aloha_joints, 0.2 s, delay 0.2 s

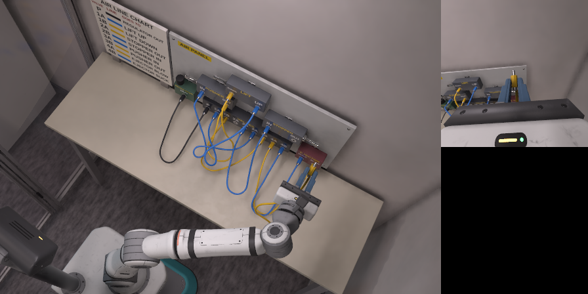R joints 58 12 62 68 67 -65, 519 -383 1358, 97 4 -23, 4 -100 -1, 13. Torso joints 313. Base. Camera 12 -357 2536, 35 17 -92, 53 -85 4
[1.019, 0.201, 1.087, 1.179, 1.168, -1.138, 0.12, 0.313, 0.000, 0.000, 0.000]

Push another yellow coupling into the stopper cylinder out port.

[1.057, 0.448, 0.733, 1.050, 1.116, -0.963, 0.00, 0.313, 0.000, 0.000, 0.000]
